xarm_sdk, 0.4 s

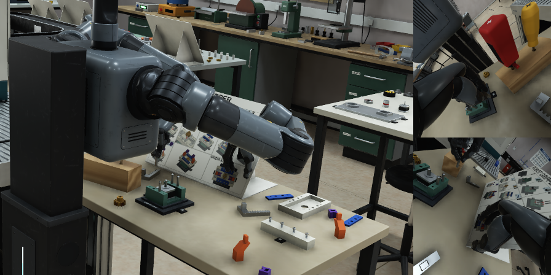R 497 -90 90, 0 0 -100, 8 100 0, 53, tips 17 12 124, 27 81 125, 6 81 125, -13 40 67. L 330 90 127, 0 0 -100, 99 11 0, 0, tips 17 -40 123, 24 -53 124, 6 -54 125, -13 -42 59. Base. Camera -892 -1221 734, 71 64 -29, 69 -72 8
right.set_servo_cartesian([497.3, -90.2, 90.1, -179.8, -0.1, 175.5])
right.set_gripper_position(465)
right.move_thumb(16.8, 12.1, 123.6)
right.move_index(26.7, 81.0, 124.8)
right.move_middle(5.6, 81.2, 124.9)
right.move_ring(-13.1, 40.4, 66.6)
left.set_servo_cartesian([330.2, 90.2, 127.1, -179.8, -0.2, 96.4])
left.set_gripper_position(0)
left.move_thumb(16.9, -39.6, 123.2)
left.move_index(24.0, -53.2, 124.3)
left.move_middle(5.6, -53.9, 124.9)
left.move_ring(-13.4, -41.7, 58.6)
base.move(0.0, 0.0, 0.0)

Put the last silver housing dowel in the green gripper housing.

right.set_servo_cartesian([497.3, -89.9, 90.0, -179.8, -0.1, 175.5])
right.set_gripper_position(467)
right.move_thumb(16.8, 11.8, 123.6)
right.move_index(26.6, 80.3, 124.8)
right.move_middle(5.6, 80.3, 124.9)
right.move_ring(-13.3, 40.5, 65.8)
left.set_servo_cartesian([269.9, 26.2, 129.6, -179.8, 0.0, 90.6])
left.move_thumb(17.5, -44.9, 121.5)
left.move_index(24.1, -50.5, 123.4)
left.move_middle(5.6, -50.9, 123.6)
left.move_ring(-13.4, -41.7, 59.0)
